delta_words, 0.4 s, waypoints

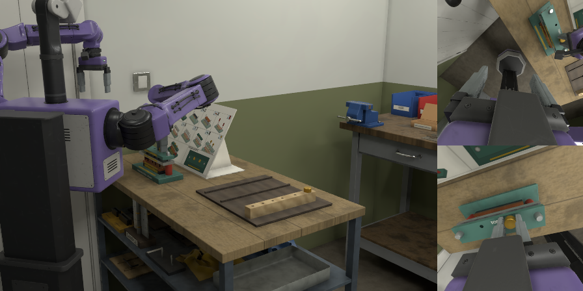R -232 505 1867, 0 100 0, 48 0 -88, 25. L -474 260 1834, 0 100 0, 97 0 -23, 94. Base. Camera 621, 0 26 97, 100 1 0

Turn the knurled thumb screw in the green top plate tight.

R up 1 ccw 24 open 15 L right 0 B500500501
